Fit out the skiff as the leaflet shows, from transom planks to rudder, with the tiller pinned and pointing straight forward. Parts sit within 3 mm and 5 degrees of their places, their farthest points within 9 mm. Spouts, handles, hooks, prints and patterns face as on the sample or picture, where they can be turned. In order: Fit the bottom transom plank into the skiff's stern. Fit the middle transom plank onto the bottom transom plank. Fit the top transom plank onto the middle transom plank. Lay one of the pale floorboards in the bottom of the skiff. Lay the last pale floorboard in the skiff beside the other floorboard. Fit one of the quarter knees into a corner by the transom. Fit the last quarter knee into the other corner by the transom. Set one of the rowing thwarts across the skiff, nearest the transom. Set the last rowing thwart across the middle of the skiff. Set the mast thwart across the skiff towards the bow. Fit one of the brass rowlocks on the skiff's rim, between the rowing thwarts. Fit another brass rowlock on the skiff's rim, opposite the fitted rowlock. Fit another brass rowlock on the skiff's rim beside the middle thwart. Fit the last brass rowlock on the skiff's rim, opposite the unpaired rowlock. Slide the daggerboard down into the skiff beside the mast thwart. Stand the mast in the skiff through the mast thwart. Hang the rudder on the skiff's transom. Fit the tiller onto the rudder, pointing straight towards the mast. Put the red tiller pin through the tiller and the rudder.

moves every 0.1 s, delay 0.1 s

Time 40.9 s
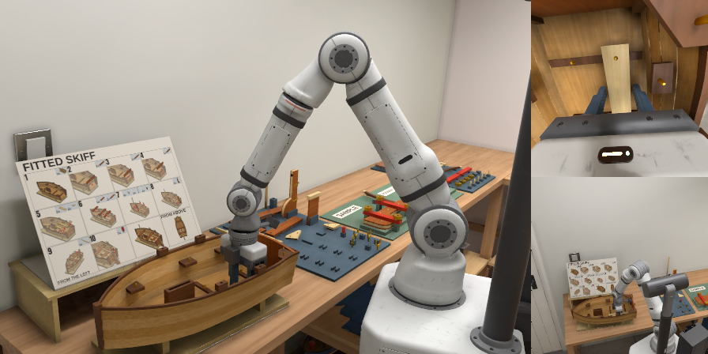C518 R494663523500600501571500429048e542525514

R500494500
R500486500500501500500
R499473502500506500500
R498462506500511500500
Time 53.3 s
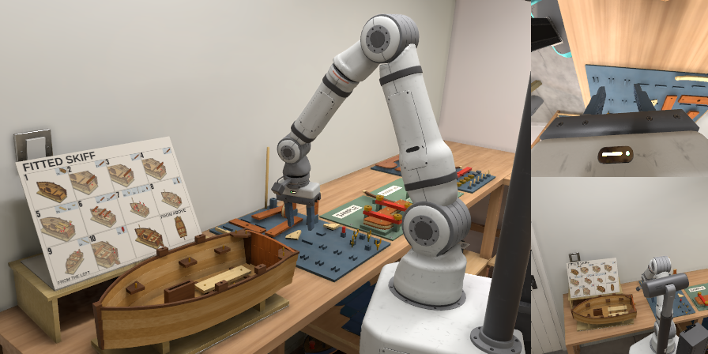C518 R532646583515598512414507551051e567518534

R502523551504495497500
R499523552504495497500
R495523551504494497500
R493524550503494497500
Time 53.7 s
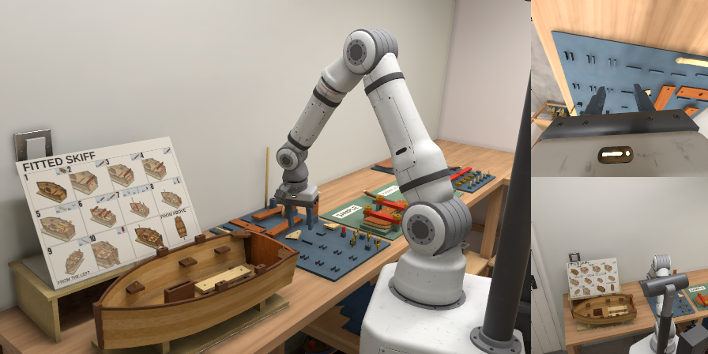C518 R534655604518597517411509544051e561526549

R490525547503495498500
R489525542503495498500
R492521529503496499500
R495516515502498499500
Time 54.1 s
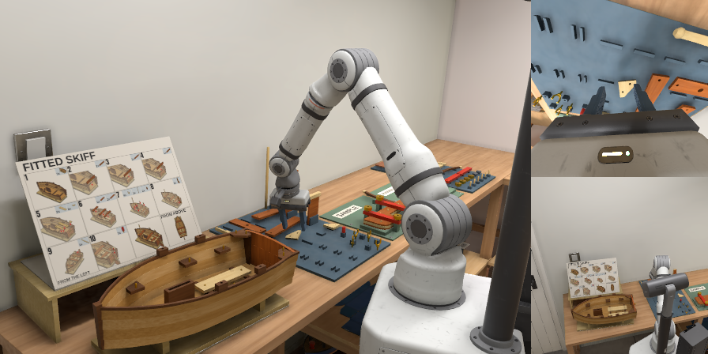C518 R531665624520595522408511538051e555538562

R498511506
R499507501
hold
R500501500
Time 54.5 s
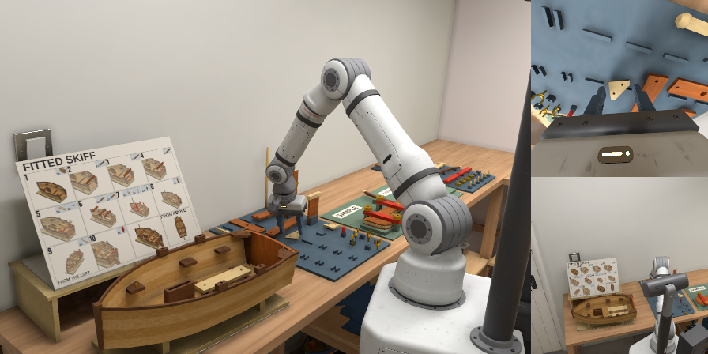C518 R530670628521595524408511536051e552543566

hold
hold
hold
R501505500501500500500
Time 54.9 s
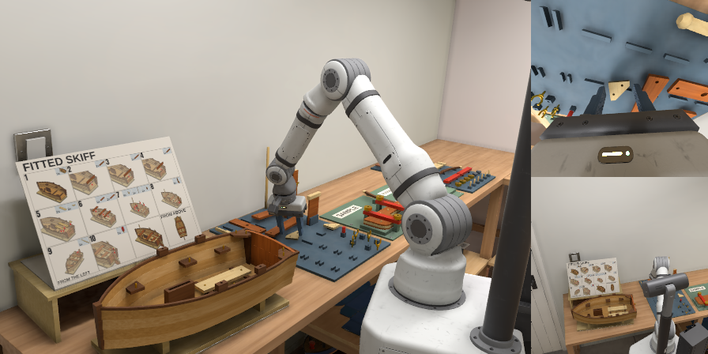C518 R530670628521595524407511536051e552543566

R502510501502500500500
R502510501
R501506500
R501503500
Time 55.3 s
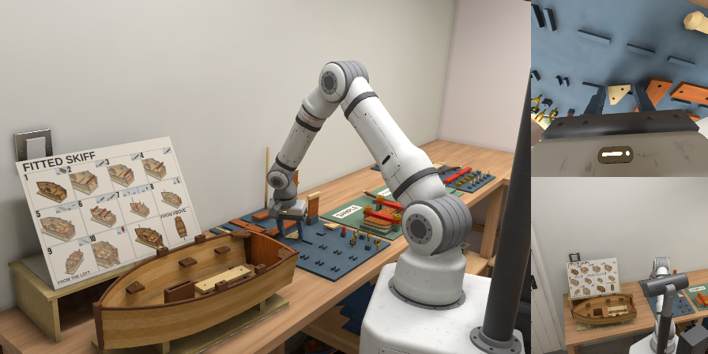C518 R530674628521594526407511536051e551544567

hold
R500500500
R500500500500501500460
R500500500500501500460
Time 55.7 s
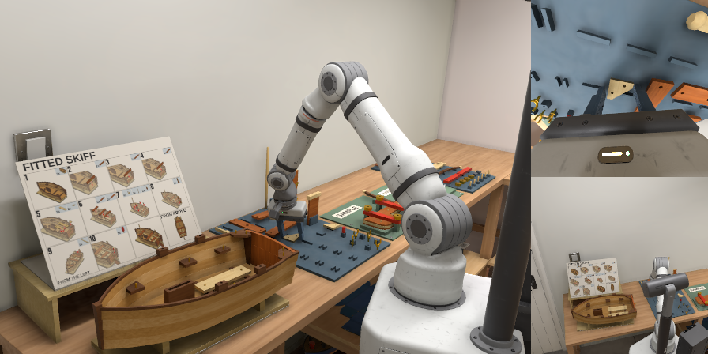C518 R530674628521594526407511536051e551545567

R500500500500500500460
R500500500500500500460
R500500500500500500490
R500500500500500500490
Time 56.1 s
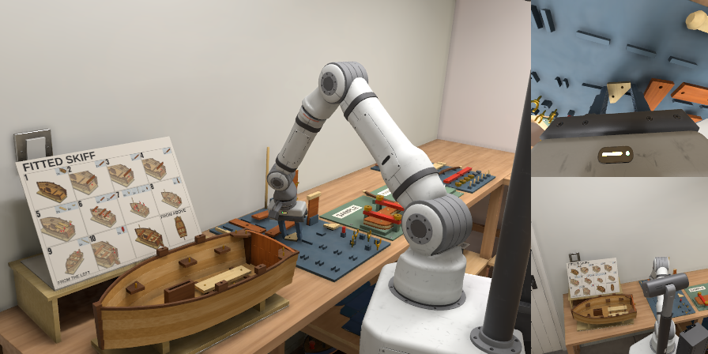C518 R530674628521594526408511537039e551545567

R500500500500500500490
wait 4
R500495500
R500489498500499500500
R498479489499494501500
R497471479497490502500
R495467467496486503500
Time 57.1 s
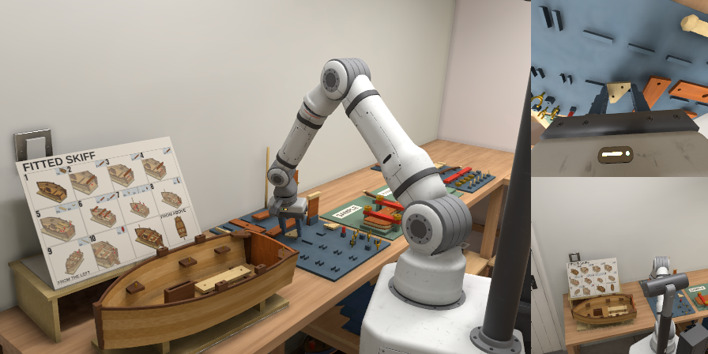C518 R530670626520595526406510534039e553541565

R494469457496484503500
R493471451496483502500
R493473449495483502500
R494475449494483502500
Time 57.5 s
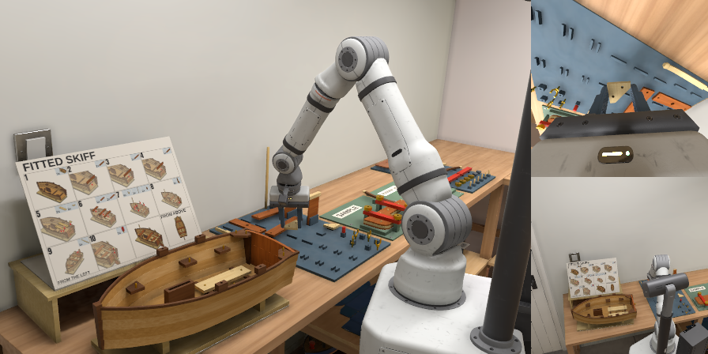C518 R527656609510596524401508511039e559528550

R494477448494483501500
R493478447495483501500
R493479446495483501500
R494479446494483501500
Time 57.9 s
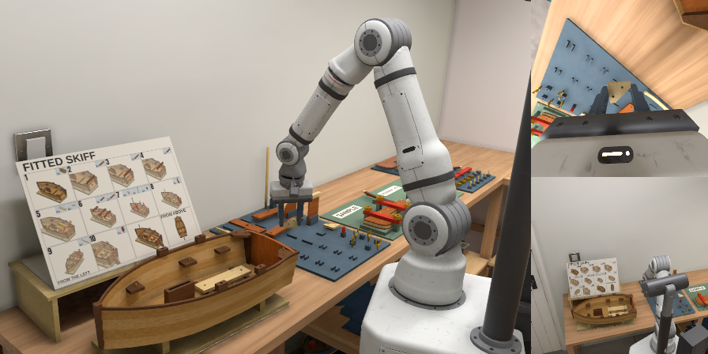C518 R525646587503598519401505485039e567518534

R494481446494483500500
R493482446494483499500
R493483445494483499500
R494485444494482499500
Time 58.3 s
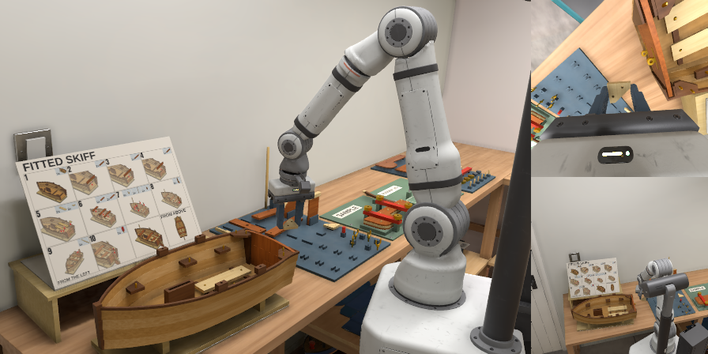C518 R522638564499599512408503461039e575512520

R494488443494483499500
R494492445494483499500
R494498449494484499500
R496505464495489499500
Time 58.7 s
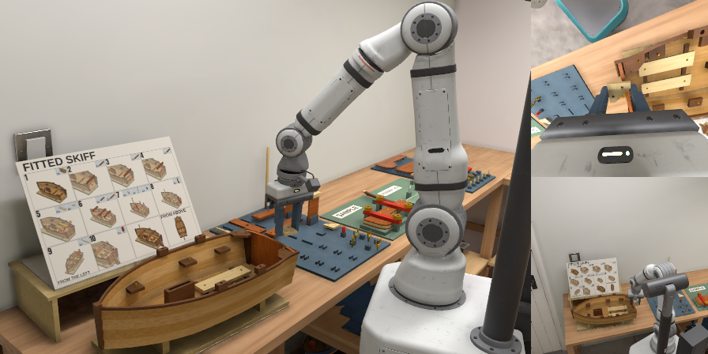C518 R520632540498600504421501438039e583510511

R498511481497493499500
R499512493
R499508498
hold
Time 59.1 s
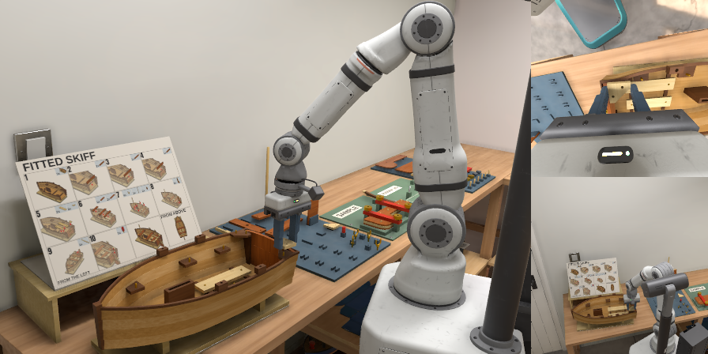C518 R518636530499600499429499429039e580510511

hold
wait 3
R500501501500500499500
R498502502501500498500
R497503503502500498500
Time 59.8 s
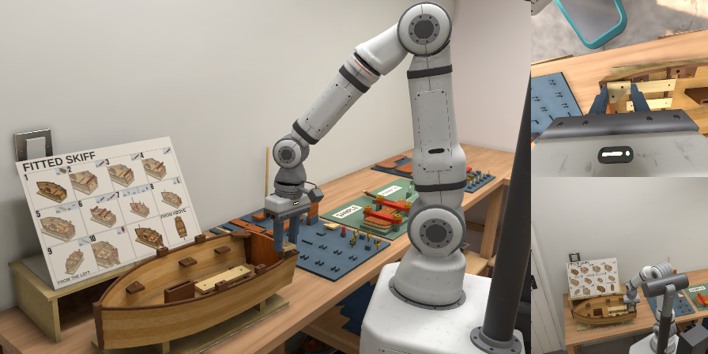C518 R518637530500600499429499429039e579511511

R497504502
R499505502501500499500
R500505501
R500505500
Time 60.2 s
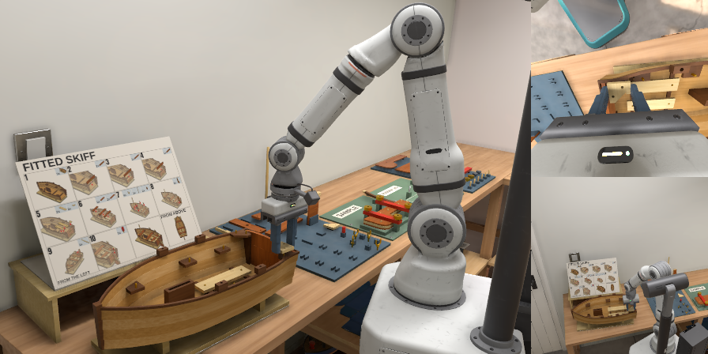C518 R517639531502600501429502429039e576511512

R500506500
R501506500
hold
hold
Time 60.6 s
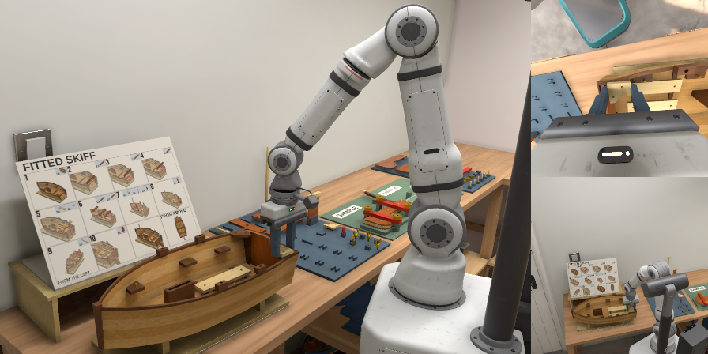C518 R517641531502600501429502429039e574512512

R500500500500500500511
hold
hold
hold
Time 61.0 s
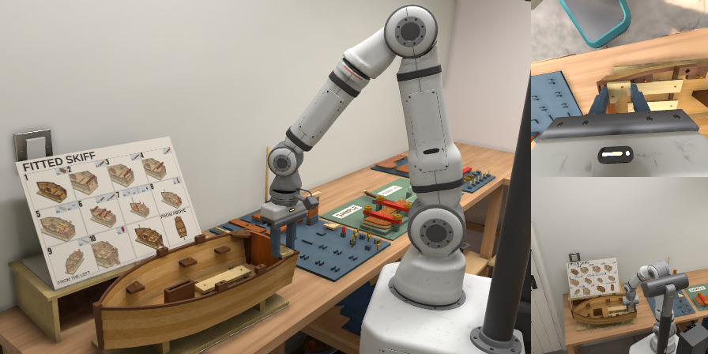C518 R517641531502600501429502429044e574512512

hold
hold
hold
R500495500
R501489502500501500500
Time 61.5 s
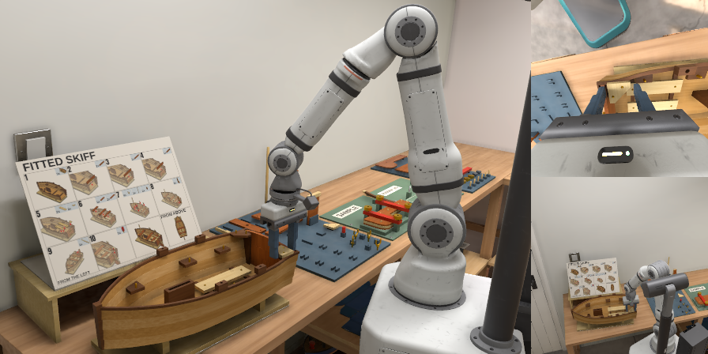C518 R517641531502600501429502429050e574512512

R504483511500505500500
R509481522500510500500
R514486535500514500500
R517494545500516500500
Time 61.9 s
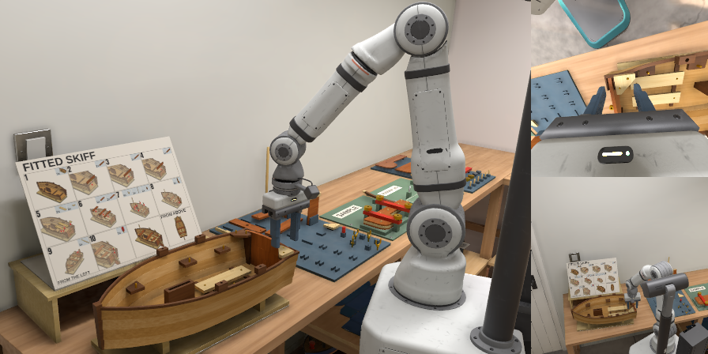C518 R519635536502600501424502435050e579511512

R518501550500517500500
R519505550500517500500
R519508549500516500500
R519509549501516500500
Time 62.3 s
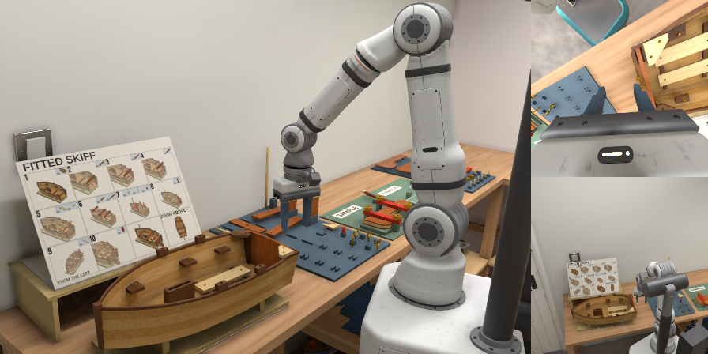C518 R527634556502600500411501455050e580511517

R519511550501517500500
R519512549501517500500
R519513549501517500500
R518514549501517500500
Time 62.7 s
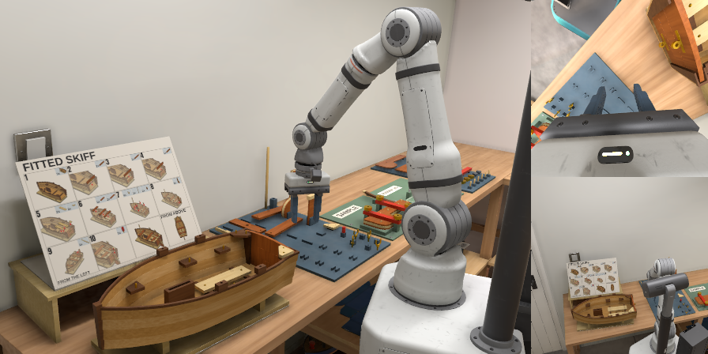C518 R535638577501600499402501478050e577513528

R518514549500517500500
R518515548500516500500
R519516548501516500500
R518516548501517500500
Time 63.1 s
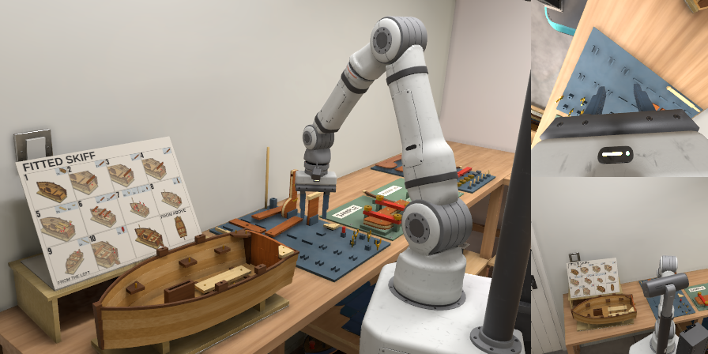C518 R543644597500600499400501503050e575519543

R518516548501517500500
R518517548501517500500
R518518547501516500500
R518519547500516500500
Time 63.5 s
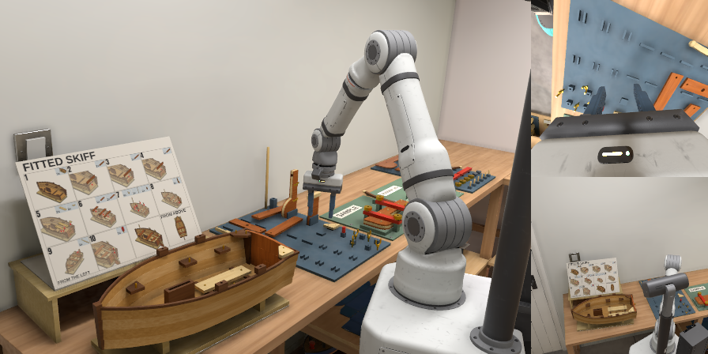C518 R550651618500600499404500528050e575526558

R518520547500517500500
R517521546501517500500
R516521543501516500500
R514521537501514500500
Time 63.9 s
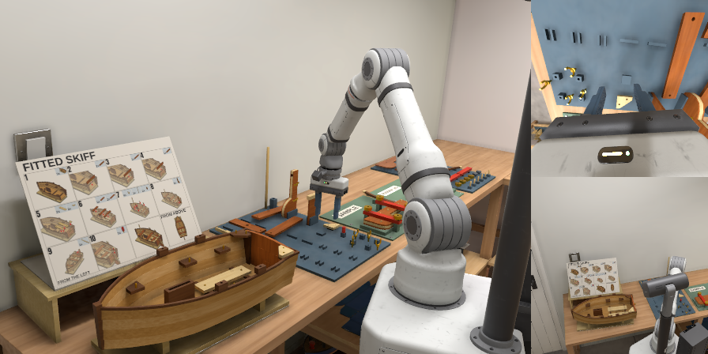C518 R558660638500600499414500551050e577538573

R510519525501510500500
R505515513501505500500
R501510504501502500500
R500506500
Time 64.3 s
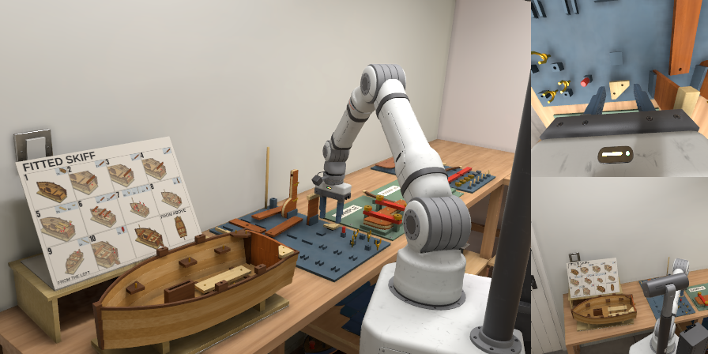C518 R562668649499600499423500563050e579547582

R500502500
hold
R500500500
hold
hold
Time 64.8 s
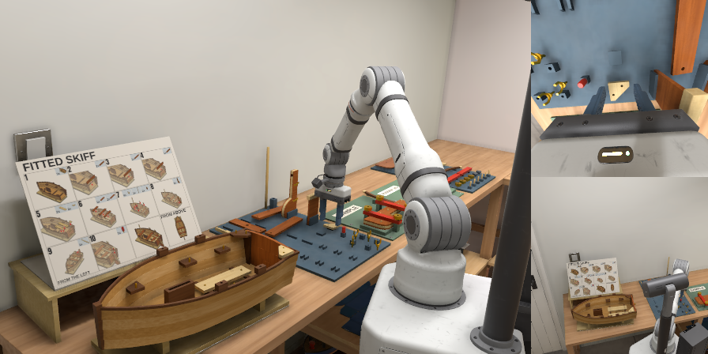C518 R562669650499600500423500564050e578548583

R500506499
R500512499
R500511500
R500507500
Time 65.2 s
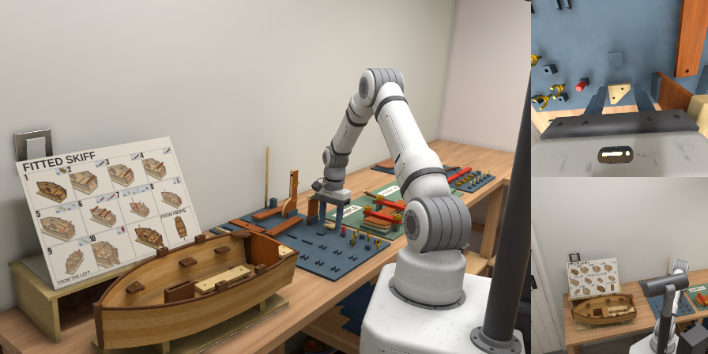C518 R562673649500600500423500564050e578549584

hold
hold
R500500500500500500460
R501500500500500500460
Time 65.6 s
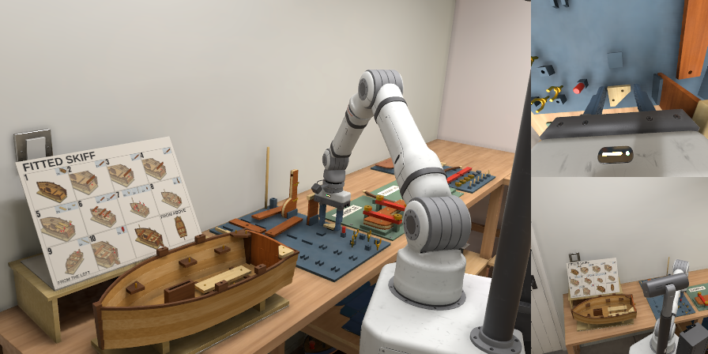C518 R562674649499600500423500564050e578550585

R501500500500500500460
R500499500500500500460
hold
hold
hold
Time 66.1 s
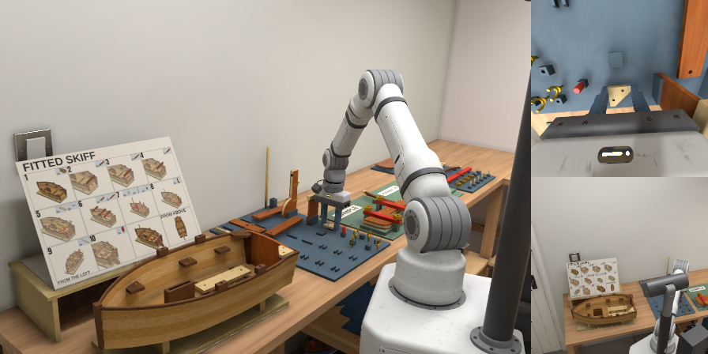C518 R562674649500600500423500564039e578550585

hold
R500495500
R500490499500499500500
R499486494500494500500
R498486488500488500500
R496485482500484500500
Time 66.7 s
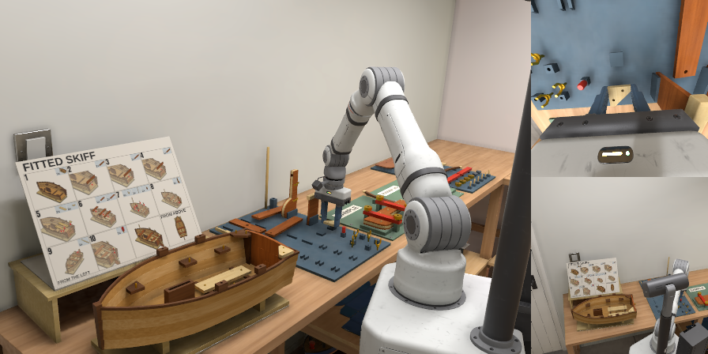C518 R562670648499600500421500561039e578548583

R495485478500482500500
R494486476500481500500
R493488476499480500500
R492488476499480500500
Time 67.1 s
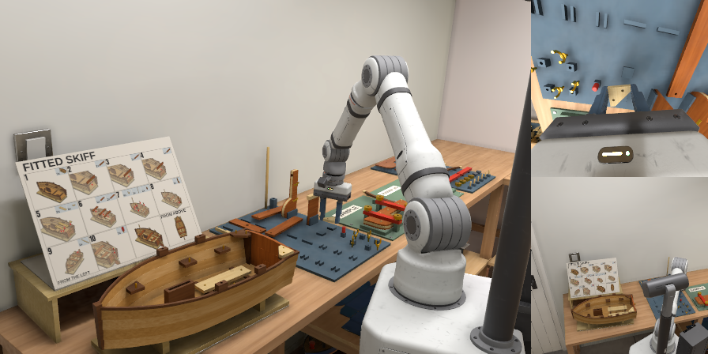C518 R560664640499600500408499539039e578540576

R491488476500481500500
R491488476500481500500
R490489476500481500500
R490489476499481500500
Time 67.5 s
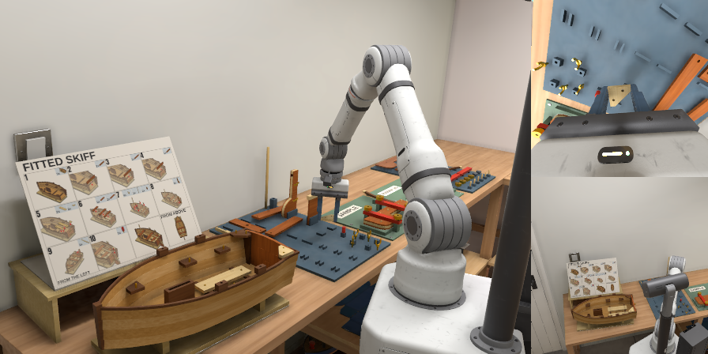C518 R557659629499600500401499510039e577534568

R489489476499481500500
R489489477500481500500
R488489477500480500500
R488490477500480500500
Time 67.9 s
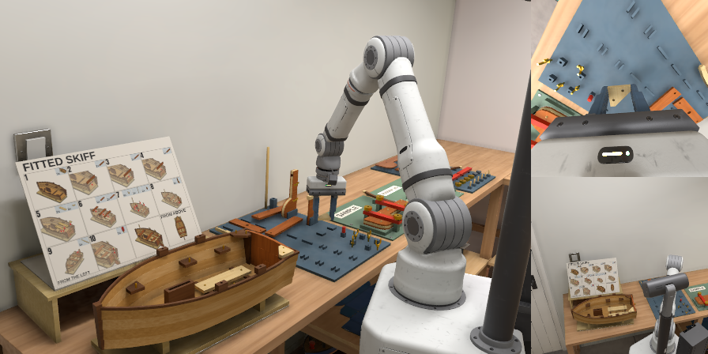C518 R552654619500600500402499482039e575528560

R487490477500481500500
R487490478500481500500
R486490478499481500500
R486490478499481500500
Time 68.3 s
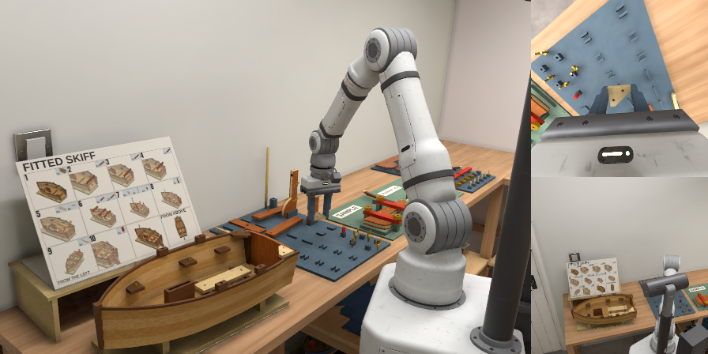C518 R547650609500600500411500454039e574523552

R485490478500481500500
R485491478500480500500
R484491479500481500500
R484491479500481500500
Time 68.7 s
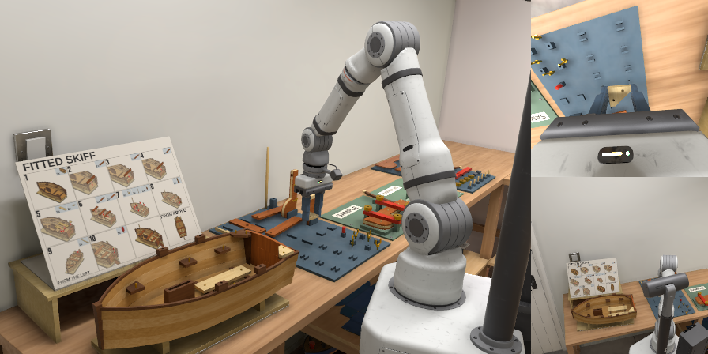C518 R540646600500600500428500430039e573520545

R484491479500481500500
R483491479499481500500
R483491480499481500500
R482492481500480500500
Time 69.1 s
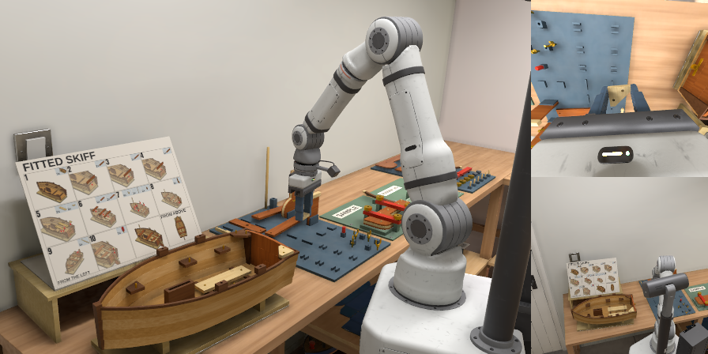C518 R533642591501600500451500413039e572518538

R482492480500480500500
R481492481500481500500
R481492481499481501500
R481493482499481501500
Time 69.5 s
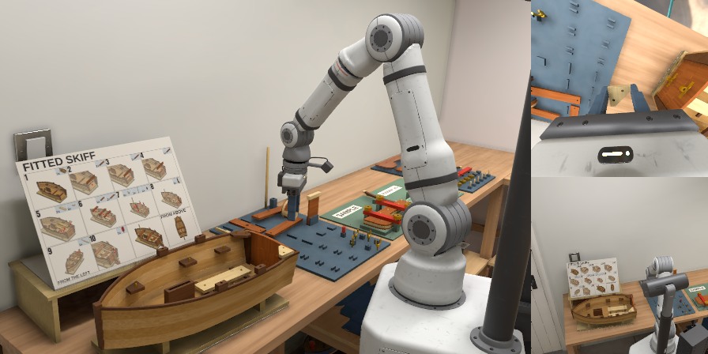C518 R525639582501600500478500402039e571516533

R480493482500481500500
R479493483500481500500
R479493483500480500500
R479494483500480500500
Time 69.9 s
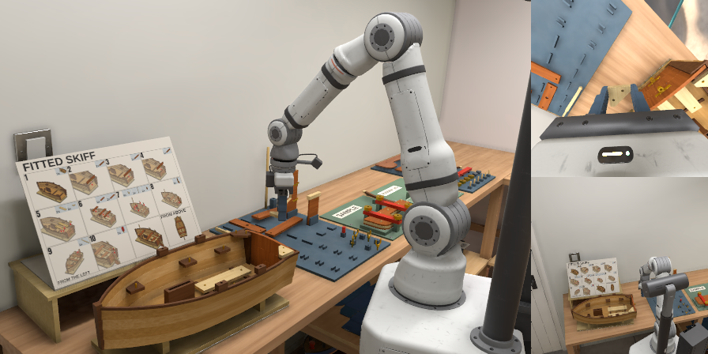C518 R517636575501600500507500400039e569516529

R478494483500481500500
R477495484500481501500
R477496485499481501500
R477497485499481500500
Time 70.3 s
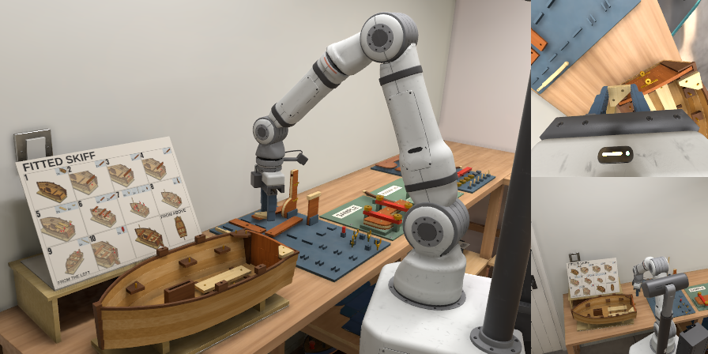C518 R507633567501600500536500407039e566516526

R477499486500481500500
R477502487500481500500
R479504489500483500500
R486507493500487500500
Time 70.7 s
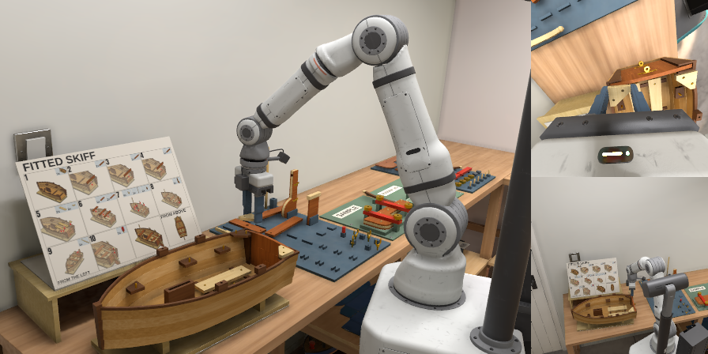C518 R497633561501600500561499420039e561518525

R493509496500492501500
R498508499
R500506500
R500504500500500500500
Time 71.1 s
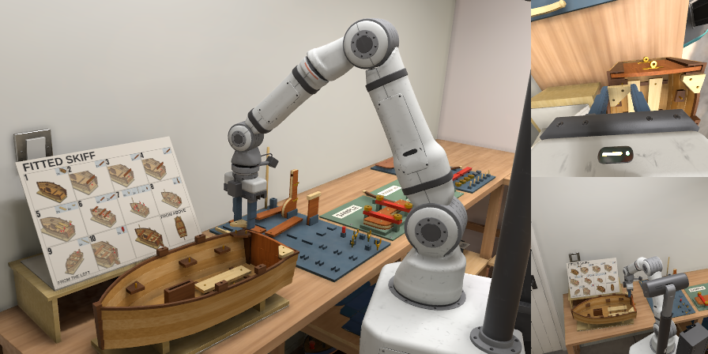C518 R493636559501600500571500429039e557519526

hold
hold
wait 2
R501501500
R501503500
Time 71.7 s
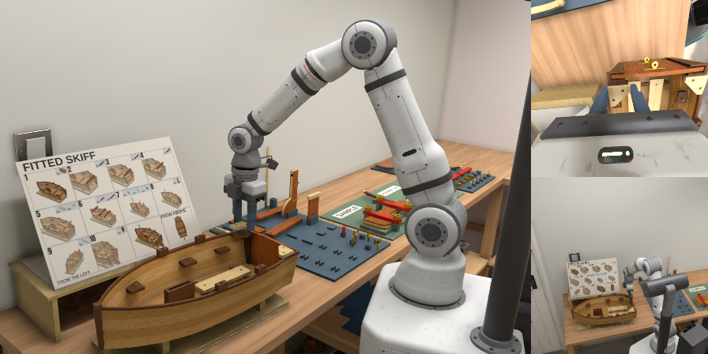C518 R493637559501600500571500429039e557520526

R501505500
R500505500
R500505500
R501505500
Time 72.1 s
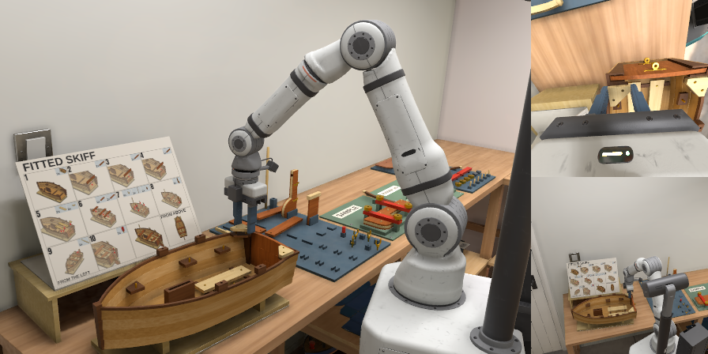C518 R493639559501600500571500429039e556520526

R501506500
R501505500
hold
hold
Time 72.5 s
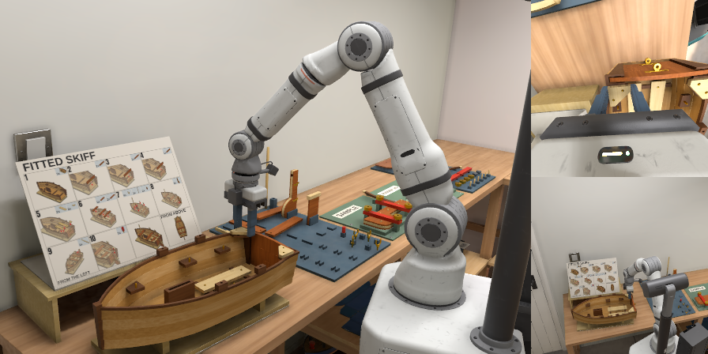C518 R493641559500600500571500429039e555521527

hold
R500500500500500500511
hold
hold
hold
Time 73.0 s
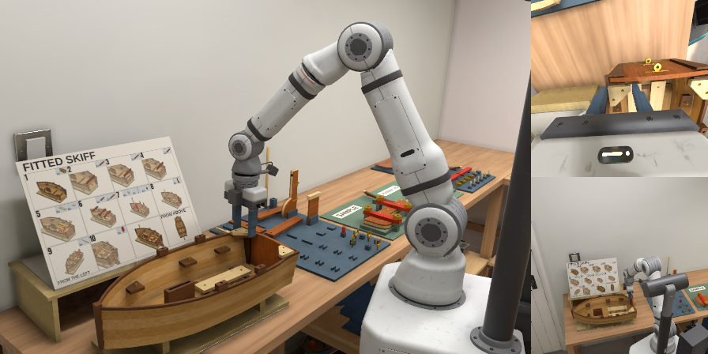C518 R494641559500600500571500429050e555521527

hold
hold
R500494500
R501489502
R505485513500499500500
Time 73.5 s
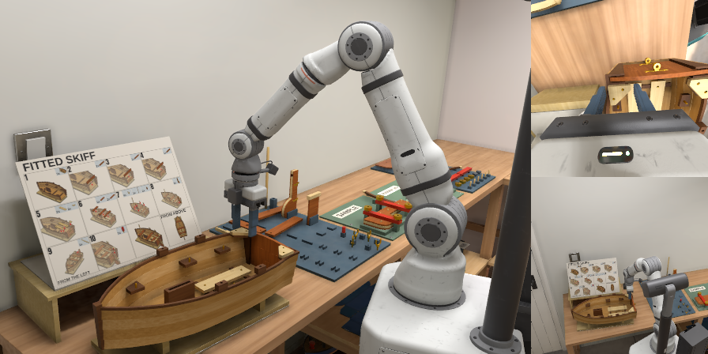C518 R493640559500600500571500429050e555520527

R510486527500498500495
R514493540500498500500
R517502547500497500500
R517509549500497500500
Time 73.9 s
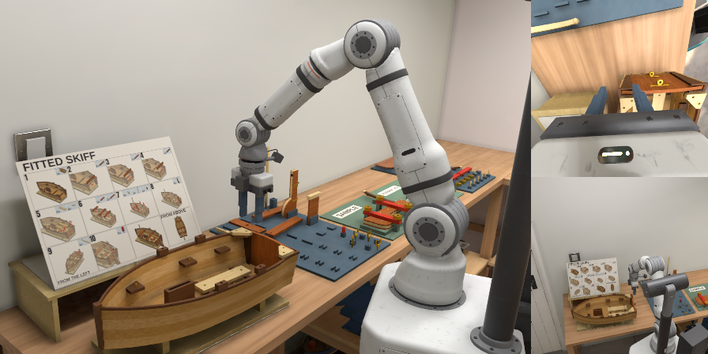C518 R498636572500600500572500431045e559520530

R517512549501497500500
R517513549501497500500
R517515548
R517516548500498500500
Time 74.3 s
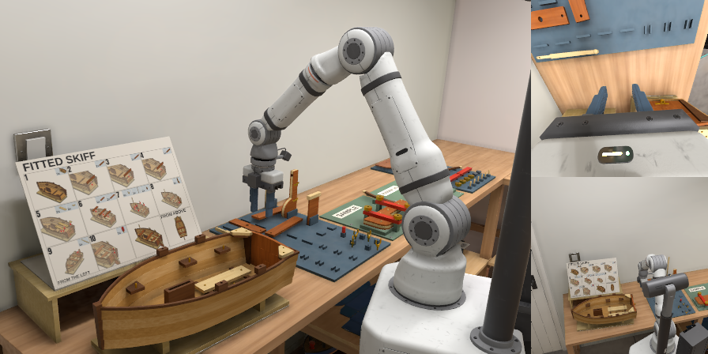C518 R505641593500600500576500434045e558524541

R517517548501497500500
R517517547501497500500
R517518547501497500500
R517519547500497500500
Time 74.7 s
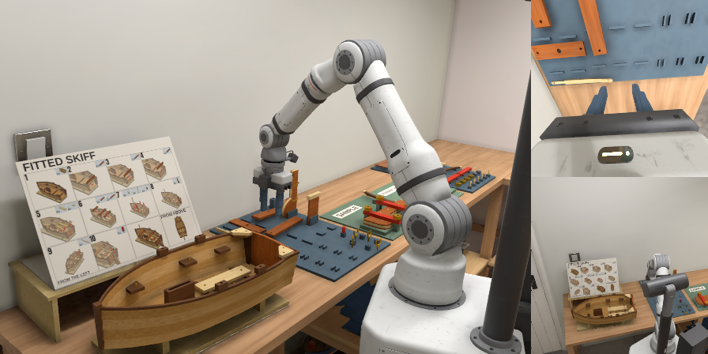C518 R513648613500600500578500437045e557531554

R517521547500497500500
R517522546501498500500
R516523544501498500500
R515523541501497500500
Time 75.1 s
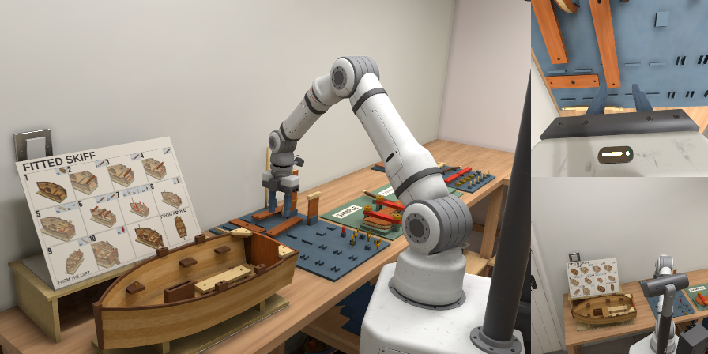C518 R520657634500600500580500441045e558541568

R513524537501497500500
R508521524
R504516511
R501510503
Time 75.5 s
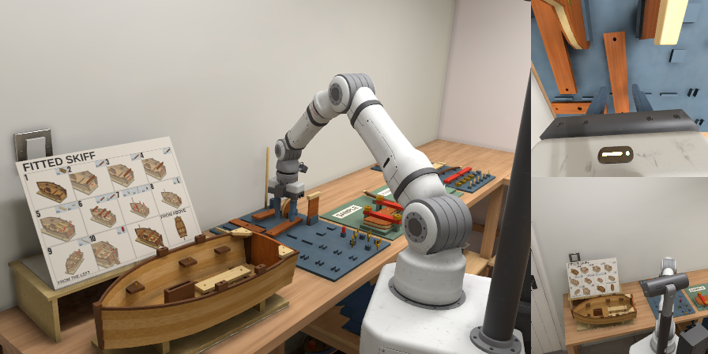C518 R524667647500600500582500443045e559553579

R500506501
R500503500
hold
hold
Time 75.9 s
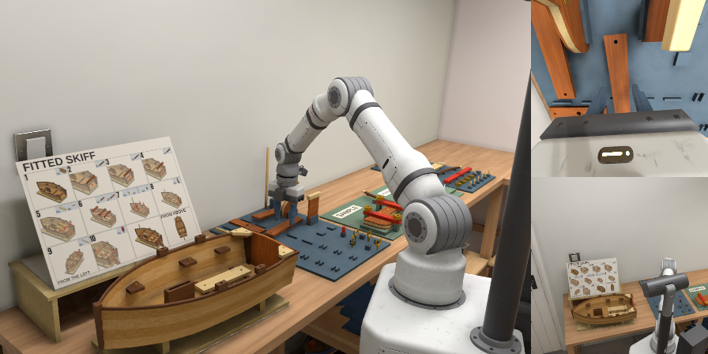C518 R525669647500600500582500443045e558555581

hold
hold
R500506499
R501512499
R501511499
